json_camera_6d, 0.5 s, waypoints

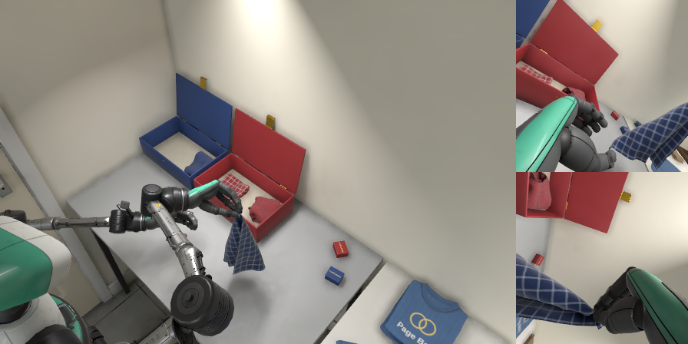R -59 107 1062, 86 51 1, 39 -67 63, 0, tips 13 40 125, 17 52 126, 4 48 126, -12 47 122, -27 49 109. L -217 179 1251, 83 50 -25, -54 62 -56, 36, tips 15 -21 124, 21 -72 126, 4 -73 125, -13 -73 122, -28 -75 109. Base. Camera 1205, -1 -69 -73
{"right": {"position": [-0.059, 0.107, 1.062], "rotation": [-0.328, 0.536, 0.778, 0.388, -0.674, 0.629], "gripper": 0.000, "thumb": [0.013, 0.040, 0.125], "index": [0.017, 0.052, 0.126], "middle": [0.004, 0.048, 0.126], "ring": [-0.012, 0.047, 0.122], "little": [-0.027, 0.049, 0.109]}, "left": {"position": [-0.217, 0.179, 1.251], "rotation": [0.130, -0.600, -0.789, -0.543, 0.623, -0.563], "gripper": 0.036, "thumb": [0.015, -0.021, 0.124], "index": [0.021, -0.072, 0.126], "middle": [0.004, -0.073, 0.125], "ring": [-0.013, -0.073, 0.122], "little": [-0.028, -0.075, 0.109]}, "base": [0.000, 0.000, 0.000]}

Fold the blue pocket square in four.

{"right": {"position": [-0.059, 0.107, 1.062], "rotation": [-0.328, 0.536, 0.778, 0.388, -0.674, 0.628], "gripper": 0.000, "thumb": [0.018, 0.066, 0.114], "index": [0.020, 0.036, 0.120], "middle": [0.005, 0.041, 0.122], "ring": [-0.012, 0.048, 0.122], "little": [-0.027, 0.049, 0.109]}, "left": {"position": [-0.217, 0.179, 1.251], "rotation": [0.130, -0.600, -0.790, -0.543, 0.623, -0.563], "gripper": 0.036, "thumb": [0.015, -0.021, 0.124], "index": [0.021, -0.072, 0.126], "middle": [0.004, -0.073, 0.125], "ring": [-0.013, -0.073, 0.122], "little": [-0.028, -0.074, 0.109]}, "base": [0.000, 0.000, -0.001]}
